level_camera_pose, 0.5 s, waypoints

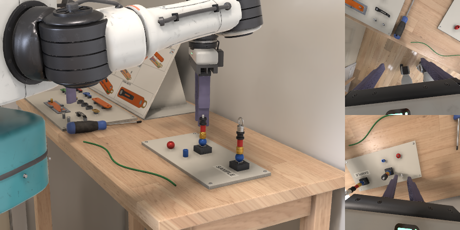R 68 379 1270, 0 100 0, -10 0 99, 33. L -286 321 1266, 0 100 0, 89 0 -45, 128. Base. Camera 448, 0 28 96, 100 0 0
R517595567500600500490500599033 L428580566500600500589500455128 B500500500

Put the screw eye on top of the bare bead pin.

R517599567500600501499499600033
